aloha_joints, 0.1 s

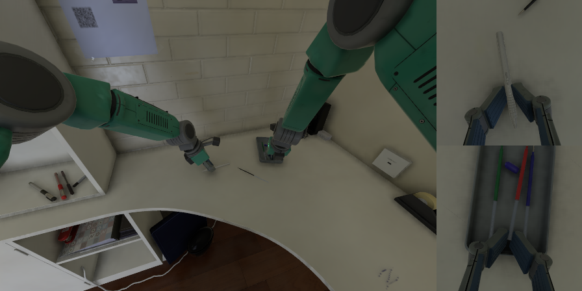R joints 125 -4 -7 103 34 3 167, 582 -345 23, 41 -15 -90, -35 -94 0, 5. L joints 108 -12 31 68 -5 -27 124, 583 -82 16, 9 -44 -89, -98 -21 0, 9. Torso joints 204. Base. Camera 129 -19 498, 76 -15 -63, -20 -98 0
[1.889, -0.209, 0.536, 1.185, -0.088, -0.478, 2.166, 0.08, 2.185, -0.064, -0.115, 1.806, 0.595, 0.054, 2.913, 0.05, 0.204, 0.000, 0.000, 0.000]

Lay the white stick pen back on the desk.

[1.887, -0.210, 0.535, 1.184, -0.087, -0.479, 2.166, 0.19, 2.181, -0.055, -0.107, 1.809, 0.590, 0.072, 2.909, 0.17, 0.204, 0.000, 0.000, 0.000]
